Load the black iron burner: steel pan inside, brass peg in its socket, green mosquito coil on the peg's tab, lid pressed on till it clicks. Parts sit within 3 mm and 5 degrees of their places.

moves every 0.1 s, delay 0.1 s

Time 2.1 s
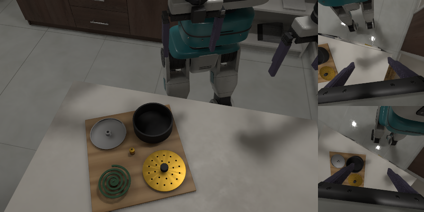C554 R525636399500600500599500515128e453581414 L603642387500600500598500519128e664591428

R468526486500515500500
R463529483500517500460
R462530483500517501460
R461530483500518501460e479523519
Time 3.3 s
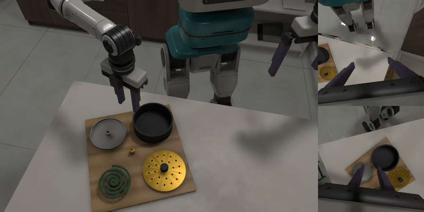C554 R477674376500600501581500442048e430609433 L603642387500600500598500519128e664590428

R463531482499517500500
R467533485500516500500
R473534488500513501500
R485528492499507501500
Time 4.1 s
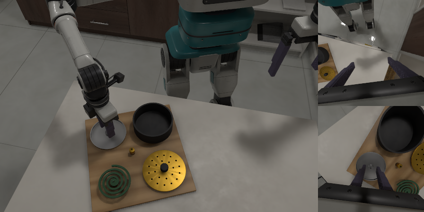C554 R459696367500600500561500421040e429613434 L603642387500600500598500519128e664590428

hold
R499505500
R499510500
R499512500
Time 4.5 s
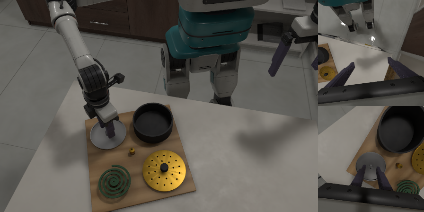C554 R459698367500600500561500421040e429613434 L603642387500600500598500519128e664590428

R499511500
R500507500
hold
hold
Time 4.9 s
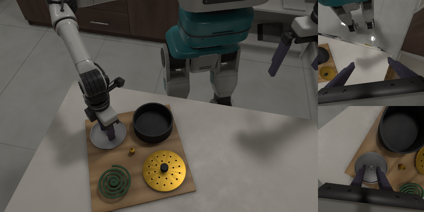C554 R459701367500600500561500421040e429614433 L603642387500600500598500519128e664590428

R500500500500500500460
hold
hold
hold
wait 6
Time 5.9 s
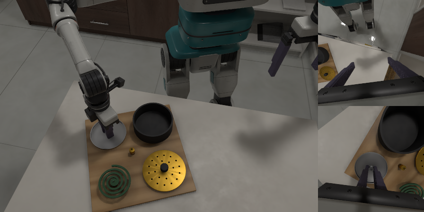C554 R459701367500600500561500421018e429614433 L603642387500600500598500519128e664590428

hold
hold
R500491500
R501481500
R506467501
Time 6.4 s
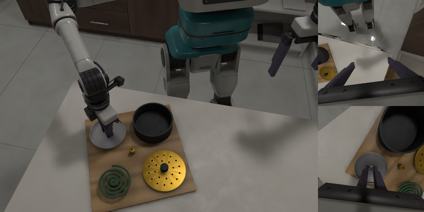C554 R459699367500600500561500421018e429614434 L603642387500600500598500519128e664590428

R514459503e500492503
R529466505500500500500e502490496
R543479507e506490487
R550491509e509490481
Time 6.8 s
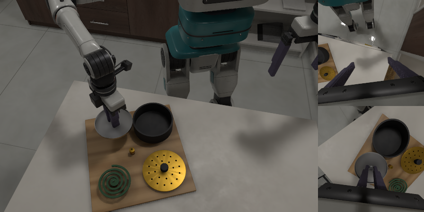C554 R468684369500600499561500421018e429611434 L603642387500600500598500519128e664590428

R553497509e511489478
R553499510e514489475
R549500509e516489475
R535505506
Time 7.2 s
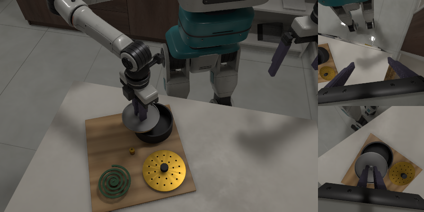C554 R491683374499600500561501421018e434606424 L603642387500600500598500519128e664590428

R519509503
R508508501
R502504500
R500501500
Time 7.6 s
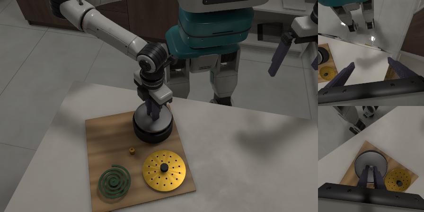C554 R498686375500600500561500421018e439605418 L602642387500600500598500519128e664591428

hold
hold
R499509499
R499518499
R499526500
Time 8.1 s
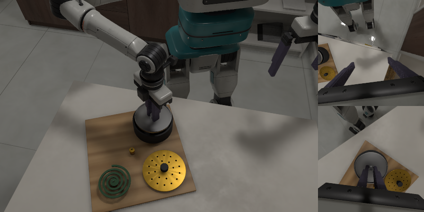C554 R498688375500600500561500421018e439605418 L603642387500600500598500519128e664591428

R499528500
R500522500
R501513500500500500516
R500506500
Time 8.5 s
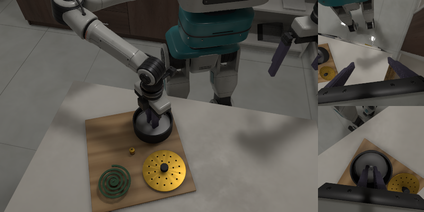C554 R498699375500600500561500421018e440609416 L603642387500600500598500519128e664591428

hold
hold
hold
hold
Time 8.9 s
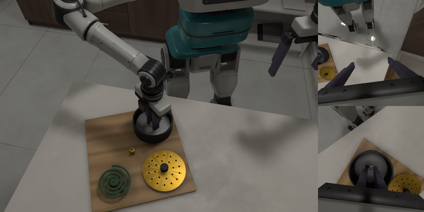C554 R498700375500600500561501421033e440609416 L603642387500600500598500519128e664591428

hold
hold
R500492500
R500482500
R500473500e496491506
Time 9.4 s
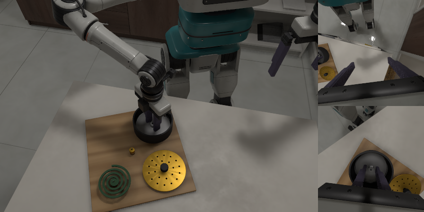C554 R498699375500600500561501421034e440609416 L603642387500600500598500519128e664591428

R499470498e497488506
R492474488500500500500
R484482476
R477490464
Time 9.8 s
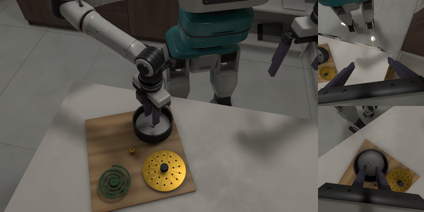C554 R497687373500600500561500421034e439605418 L603642387500600500598500519128e664591428

R472498458
R471506457
R474512461
R483516475
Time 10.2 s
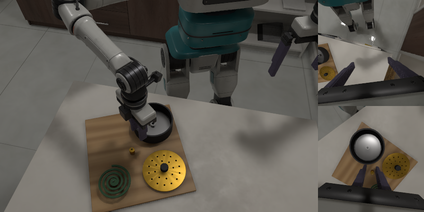C554 R486685356500600501561501421034e441605415 L603642387500600500598500519128e664591428

R493518490
R499512498
hold
hold
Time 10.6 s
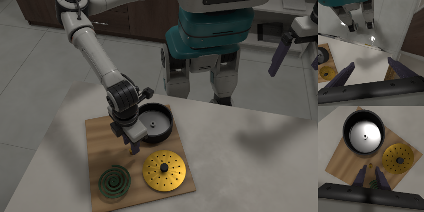C554 R481692349500600501561500421034e444607411 L603642387500600500598500519128e664591428

hold
R498507500
R497514500
R498517501
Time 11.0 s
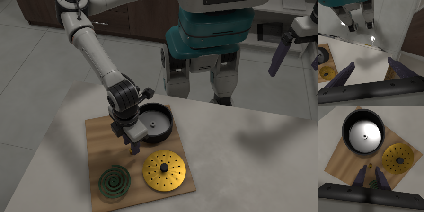C554 R481693349500600500561500421034e444608412 L603642387500600500598500519128e664591428

R499516501e502502497
R500510500
hold
hold
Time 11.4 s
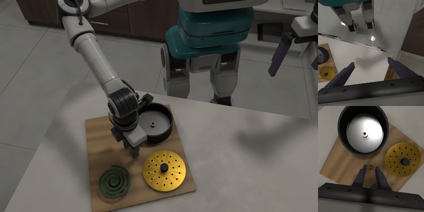C554 R481699349500600500561500421034e444609411 L603642387500600500598500519128e664590428

R500499500500500500466
hold
hold
hold
